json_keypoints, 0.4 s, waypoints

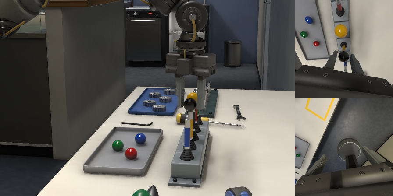R 457 19 272, 0 0 -100, 0 -100 0, 110. L 583 541 161, 0 0 -100, 90 44 0, 40. Camera 1467 -195 456, -80 55 -24, 57 82 -1
{"right": {"points": [456.8, 18.7, 392.0, 456.7, 83.7, 271.9, 456.7, -46.3, 272.0]}, "left": {"points": [583.3, 541.1, 280.7, 610.1, 554.7, 160.7, 556.5, 528.2, 160.7]}}

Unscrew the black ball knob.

{"right": {"points": [456.7, 18.7, 392.2, 456.7, 83.7, 272.2, 456.7, -46.3, 272.2]}, "left": {"points": [583.4, 541.2, 281.4, 592.0, 546.6, 161.4, 574.8, 536.6, 161.3]}}
